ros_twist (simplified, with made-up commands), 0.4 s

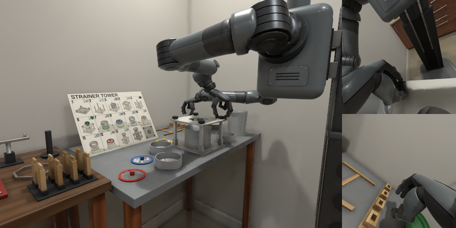R 698 -375 106, 24 -4 -97, 96 -12 24, 38, tips 16 20 123, 26 74 125, 6 74 125, -13 40 66. L 347 -131 156, 1 1 -100, 92 40 1, 22, tips 16 -28 123, 25 -67 124, 6 -66 124, -14 -42 56. Base. Camera -35 775 312, 60 -79 -15, -80 -61 0

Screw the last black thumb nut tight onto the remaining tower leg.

right_twist: {linear: {x: 0.000, y: 0.000, z: 0.000}, angular: {x: 0.00, y: 0.00, z: 0.00}}
right_gripper: {position: 0.037}
right_thumb: {thumb_x: 0.000, thumb_y: 0.000, thumb_z: 0.000}
right_index: {index_x: 0.000, index_y: 0.000, index_z: 0.000}
right_middle: {middle_x: 0.000, middle_y: 0.000, middle_z: 0.000}
right_ring: {ring_x: 0.000, ring_y: 0.000, ring_z: 0.000}
left_twist: {linear: {x: -0.004, y: -0.001, z: 0.003}, angular: {x: 0.03, y: 0.01, z: 0.41}}
left_gripper: {position: 0.029}
left_thumb: {thumb_x: -0.001, thumb_y: 0.018, thumb_z: 0.002}
left_index: {index_x: 0.000, index_y: -0.014, index_z: 0.001}
left_middle: {middle_x: 0.000, middle_y: -0.015, middle_z: 0.001}
left_ring: {ring_x: 0.000, ring_y: 0.000, ring_z: 0.000}
cmd_vel: {linear: {x: 0.000, y: 0.000}, angular: {z: 0.000}}
